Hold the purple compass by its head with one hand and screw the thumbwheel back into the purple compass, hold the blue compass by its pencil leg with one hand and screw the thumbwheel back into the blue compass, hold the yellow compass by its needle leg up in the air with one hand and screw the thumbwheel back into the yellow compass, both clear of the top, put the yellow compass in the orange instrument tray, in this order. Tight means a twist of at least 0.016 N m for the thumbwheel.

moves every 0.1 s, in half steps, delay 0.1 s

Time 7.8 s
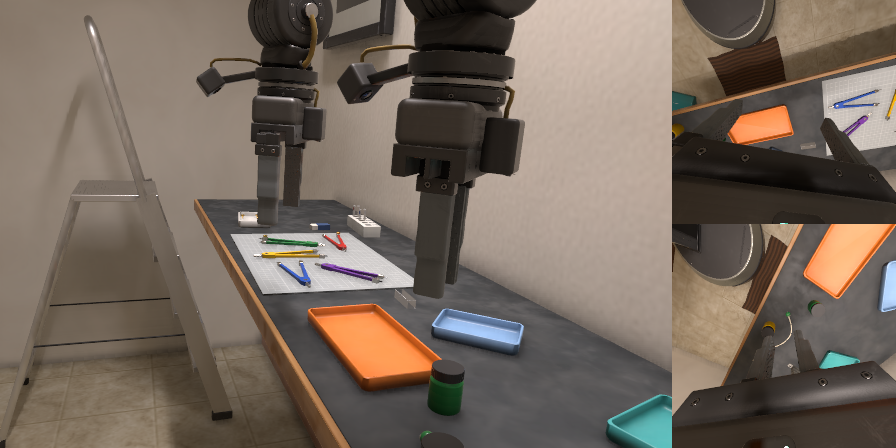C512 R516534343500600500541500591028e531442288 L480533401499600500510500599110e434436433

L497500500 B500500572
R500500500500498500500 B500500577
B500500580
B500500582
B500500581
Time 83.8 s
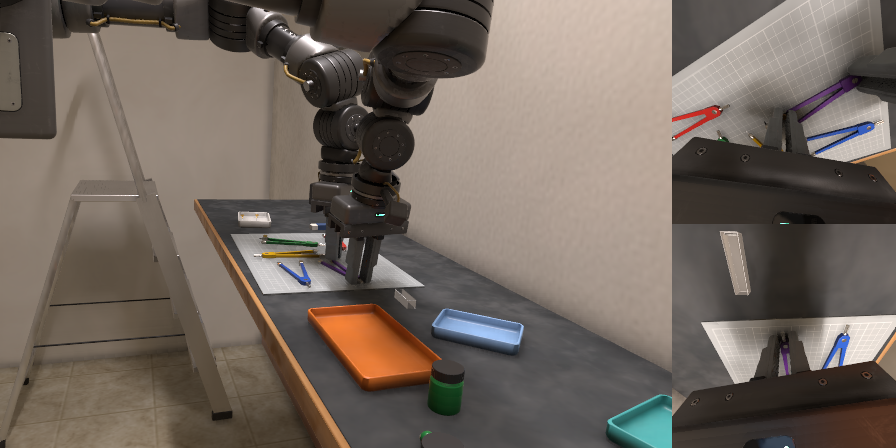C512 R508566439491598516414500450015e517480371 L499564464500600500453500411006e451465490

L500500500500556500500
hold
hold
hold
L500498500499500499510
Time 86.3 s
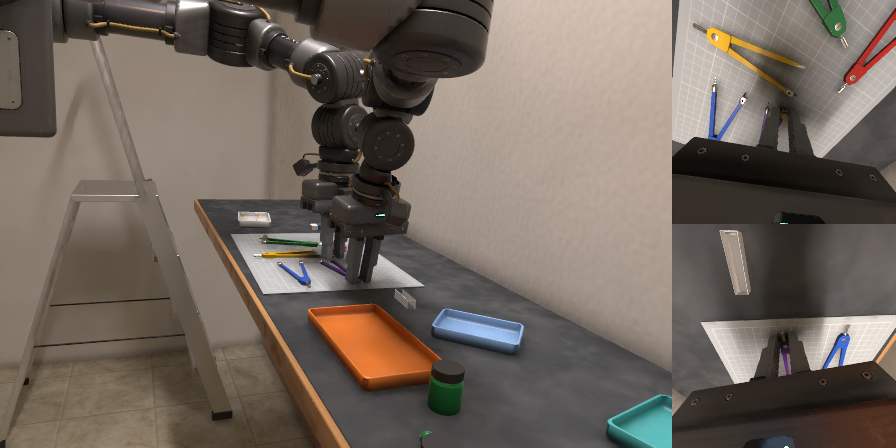C512 R508566440491598516414500450015e517480371 L499564464500600500576500565013e450472493

L500500500500370500500e501502499
L500500500500370500500e501500499
L500500500500370500500e501504499
L500500500500398500500
L500500500500446500500
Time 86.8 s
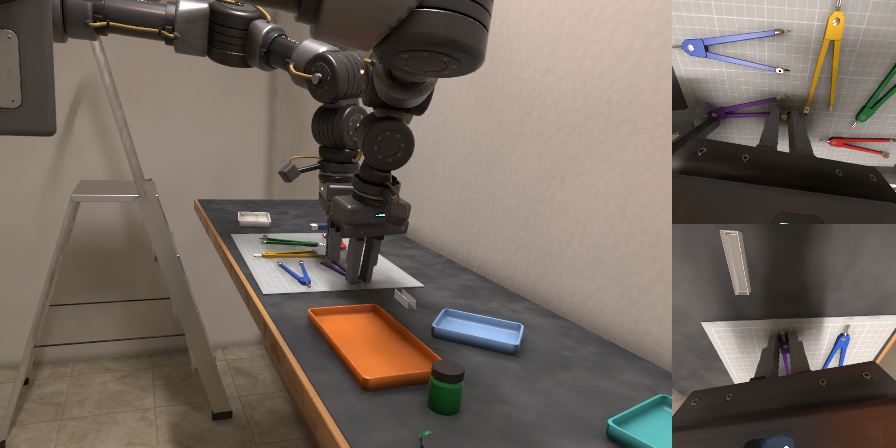C512 R508566440491598516414500450015e517480371 L499564464500600500476500597013e450473493

L499500501500482500500
hold
hold
L500500500500502500486
hold
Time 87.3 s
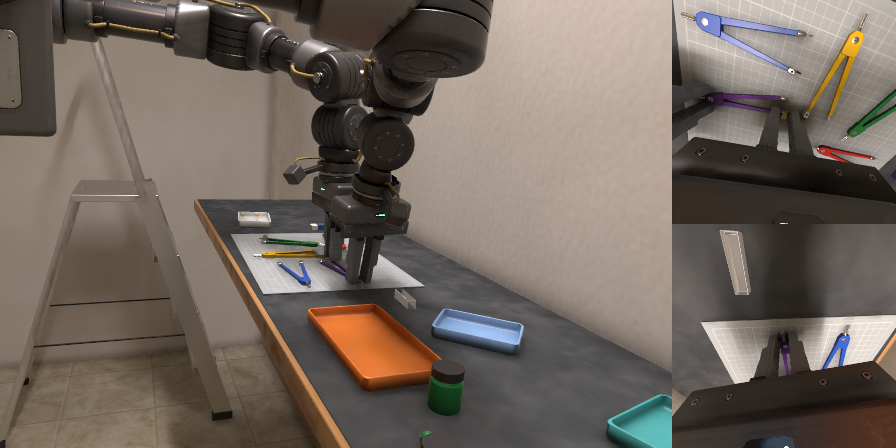C512 R508566440491598516414500450015e517480371 L499564464500600500462500592013e450474493

hold
hold
L500500500500508500500
L500500500500548500500
L499498501500594500500
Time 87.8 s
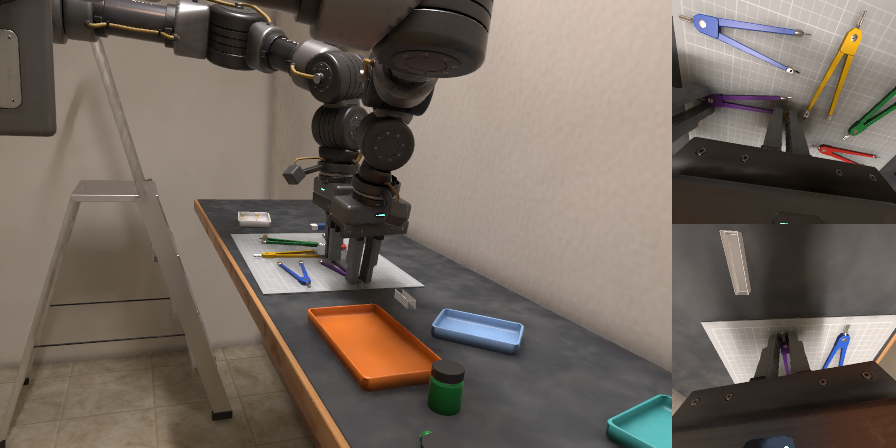C512 R508566440491598516414500450015e517480371 L499564464500600500467500594006e450474493

L499498501500622500500e501468496
L499500501500628500500
L500500500500630500500
L500500500500630500500
L500498500500628500500
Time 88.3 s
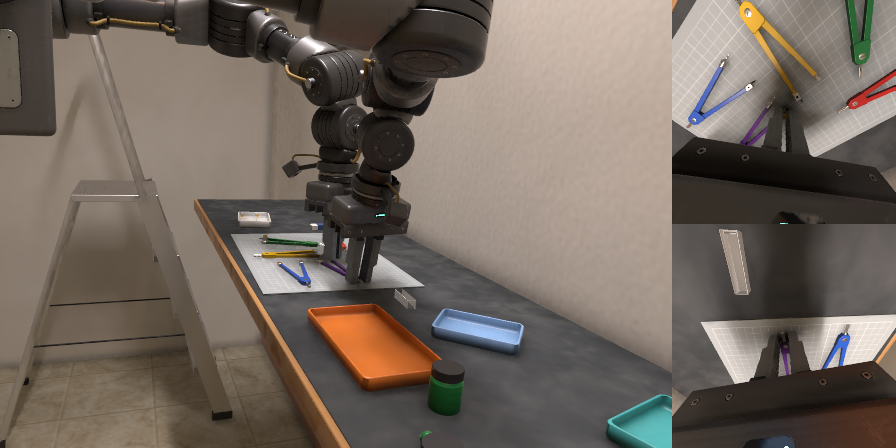C512 R508566440491598516414500450015e517480371 L498564464500600500566500576006e450467492

L500498503500628500500e500490494
L501500501500628500500e501500499
L501500501500630500500e501504501
L501500501501630499500e500504500
L500500500501628499500e501500501
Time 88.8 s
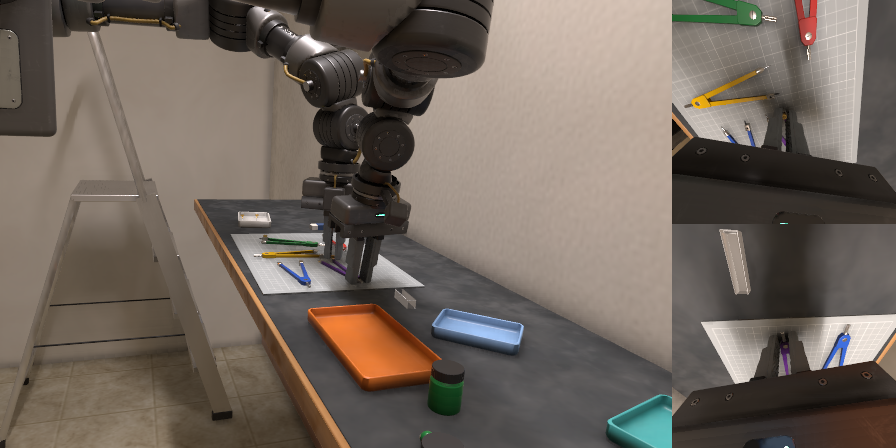C512 R508566440491598516414500450015e517480371 L499564464500600500596500474006e451465490

L500500500500628500500e501502501
L500500500500630500500e501498501
L500500497500630500500e503496500
L500498497500628500500e501498499
L500498497500630500500e501502501
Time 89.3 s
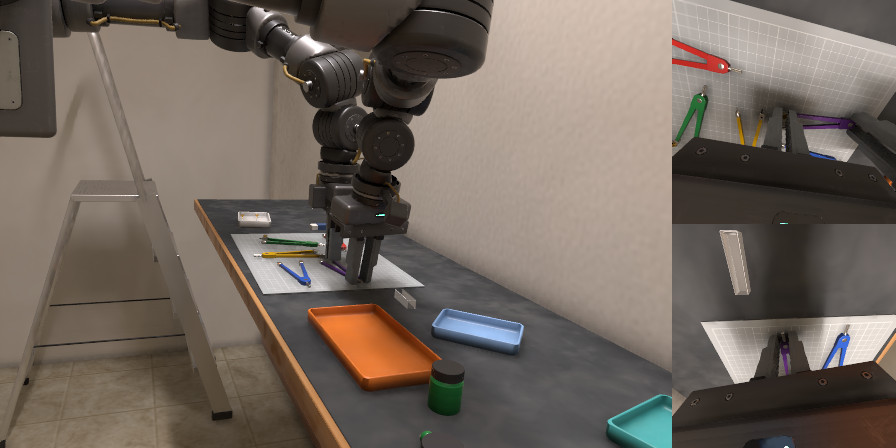C512 R508566440491598516414500450015e517480371 L499564464500600500519500402006e451465490

L500500497500630500500e501502501
L499500499499630499500e499498504
L499500499499622499500e499498504
L500500500500582500500
hold
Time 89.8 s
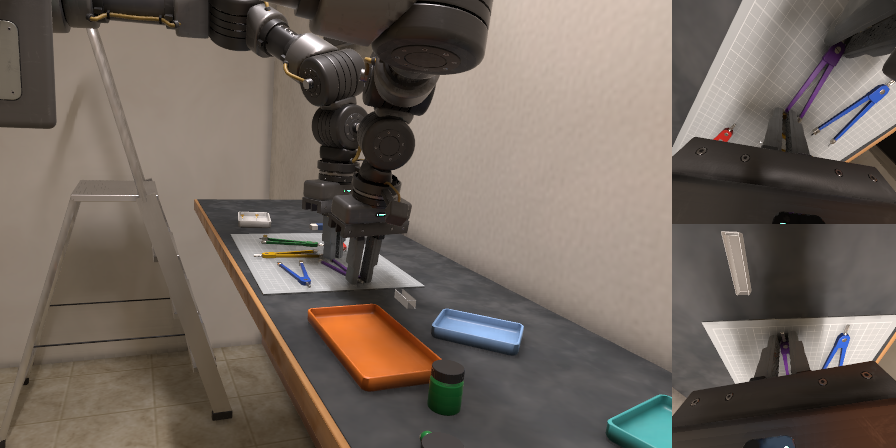C512 R508566440491598516414500450015e517479371 L499564464500600500423500436006e451464490

L500500497500508500500
hold
hold
L501498499499498499510
L501498499499498499507
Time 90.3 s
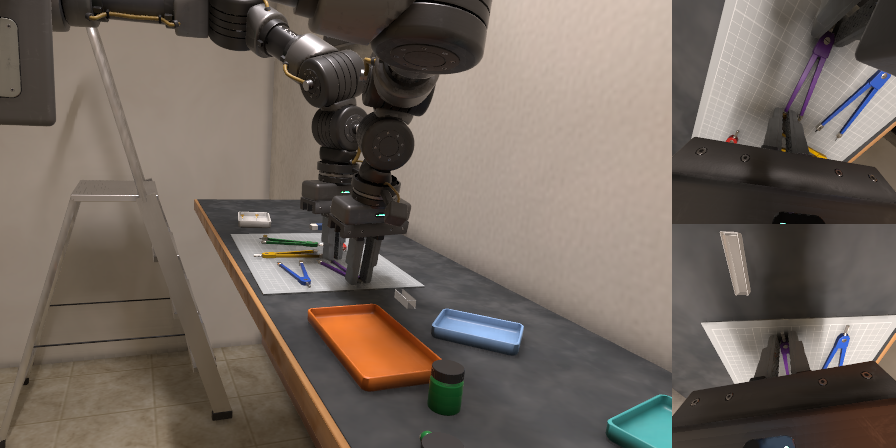C512 R508566439491598516414500450015e516479371 L498564464500600500418500442006e451464490

hold
hold
L500500500500472500500
L500500500500426500500
L500500503499388501500
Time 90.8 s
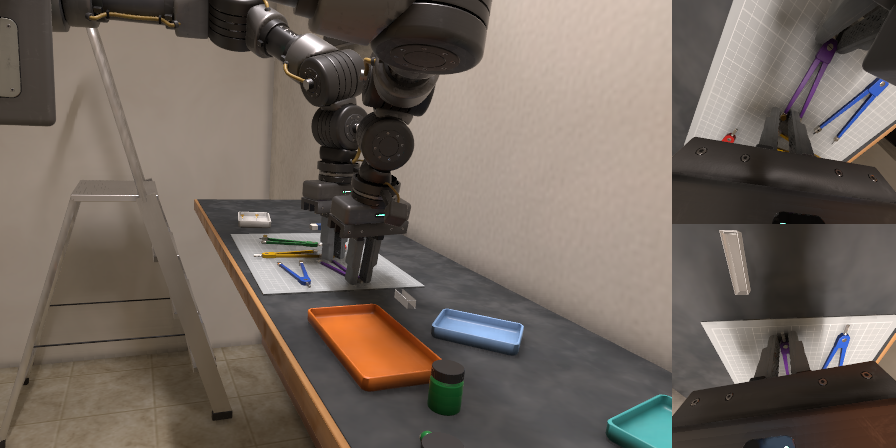C512 R508566440491598516414500450015e516479371 L499564463500600500427500432013e451465490

L500500503499372501500
L499500501500372500500
L499500501501372501500e499520501
L499500501501372501500e499508499
L500500500500370500500e499500501
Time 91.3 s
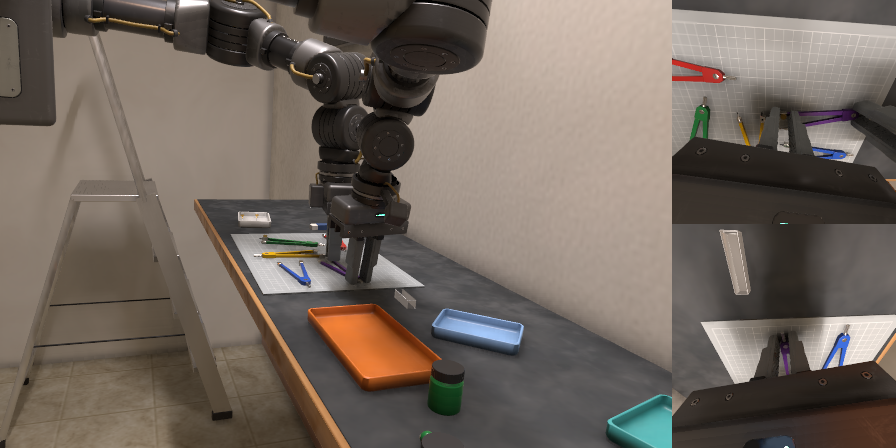C512 R508566440491598516414500450015e516479371 L499564464500600500526500403013e450472493

L497500500500372500500e499500504
L499498501500372500500e501500501
L500500500500372500500e501500499
L500500500500370500500e500500500
L499500499500370500500e500502500
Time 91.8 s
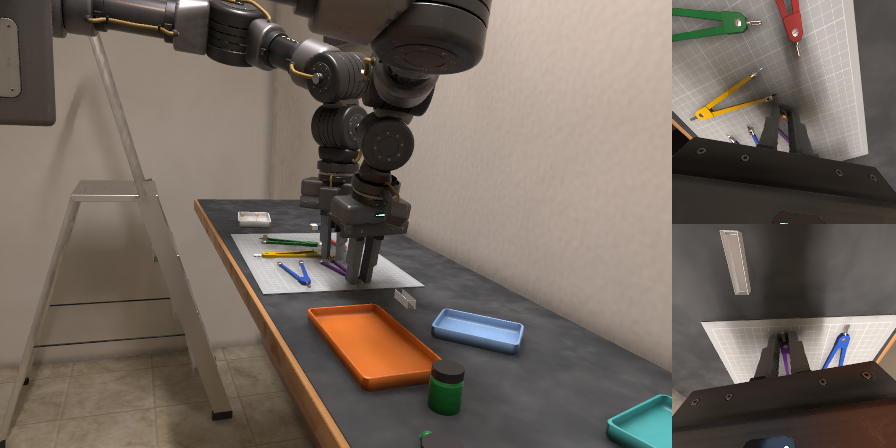C512 R508566440491598516414500450015e516479371 L499564464500600500598500481013e450472493

L499498499500370500500e500500500
L499500499500372500500e503500497
L500500500499372501500e503500497
L500500500499372501500e501502499
L500500500500370500500e500502500
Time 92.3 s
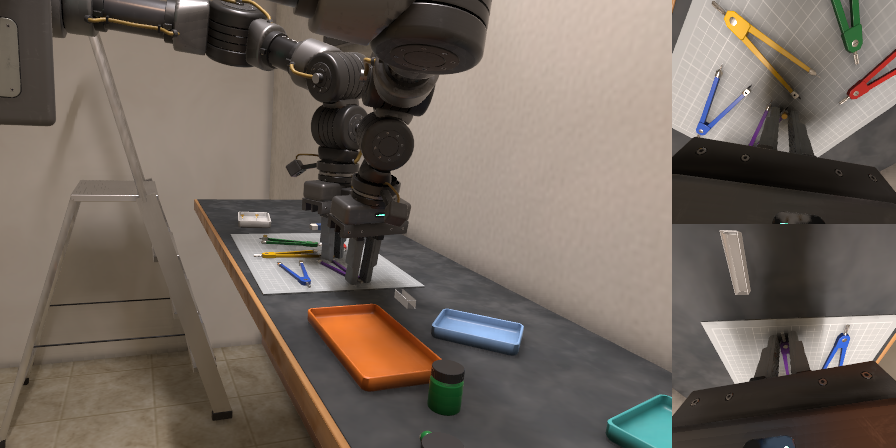C512 R508566440491598516414500450015e516479371 L498564464500600500560500580013e450472493

L500500500500370500500e500498500
L500500500500370500500
L500500500500398500500e499512501
L499500501500444500500
hold
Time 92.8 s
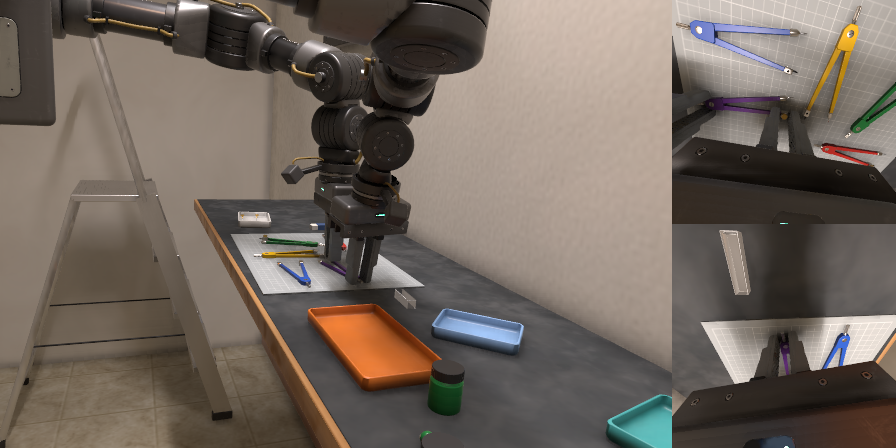C512 R508566440491598516414500450015e516479371 L498564464500600500465500594013e450474493

hold
hold
L499500499500502500486
hold
L500500500500500500500
hold
